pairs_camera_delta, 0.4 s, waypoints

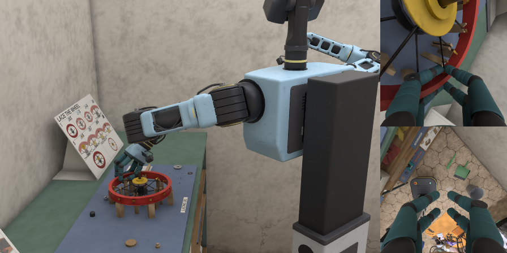R 409 -138 1589, 2 96 30, 80 -19 56, 13, tips 19 -14 131, 19 15 131, -19 15 131, -19 -14 131. L -249 182 1443, -57 81 -11, -60 -51 -61, 0, tips 19 8 130, 19 -7 130, -19 -6 129, -19 5 129. Base. Camera 683, -2 -95 -30

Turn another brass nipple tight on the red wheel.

R: position x=+0 y=+0 z=+0 rotation rx=+0.1 ry=+0.0 rz=+0.0 grip=+1 thumb thumb_x=+0 thumb_y=+1 thumb_z=+0 index index_x=+0 index_y=+0 index_z=+0 middle middle_x=+0 middle_y=-1 middle_z=+0 | L: position x=+0 y=+1 z=-2 rotation rx=+6.4 ry=-0.9 rz=-4.3 grip=+1 thumb thumb_x=+0 thumb_y=-14 thumb_z=-7 index index_x=+0 index_y=+22 index_z=-13 middle middle_x=+0 middle_y=+20 middle_z=-12 ring ring_x=+0 ring_y=-20 ring_z=-12 | base forward=+0 left=+0 turn_left=+0.0
